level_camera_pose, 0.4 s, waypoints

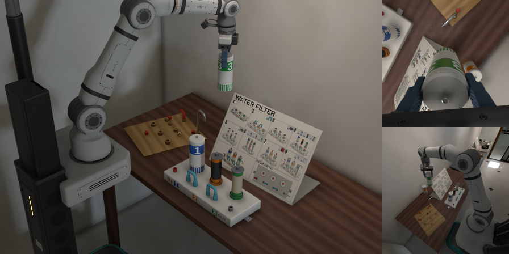R 133 966 2000, 0 100 -1, 18 1 98, 59. Base. Camera 1375, 0 54 84, 100 0 0
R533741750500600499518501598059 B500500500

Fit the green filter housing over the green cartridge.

R536749714499600499484501599049
